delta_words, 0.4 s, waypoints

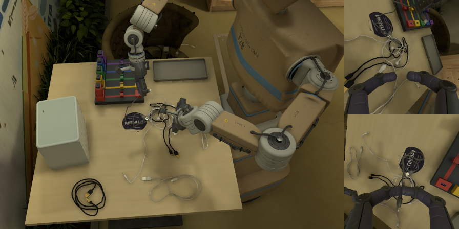R -105 989 782, 7 92 -38, -37 38 85, 0, tips 0 -5 130, 0 6 131. L 26 992 691, -22 76 62, 24 -57 79, 17, tips 0 17 130, 0 -16 130. Base. Camera 1124, 1 82 57, 100 -1 0

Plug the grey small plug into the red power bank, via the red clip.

R right 31 down 4 away 22 tipaway 9 cw 29 tipright 10t500522481i500467468 L left 1 down 4 away 28 tipaway 12 ccw 11 tipright 17 open 1t500500500i500500500 B500500500
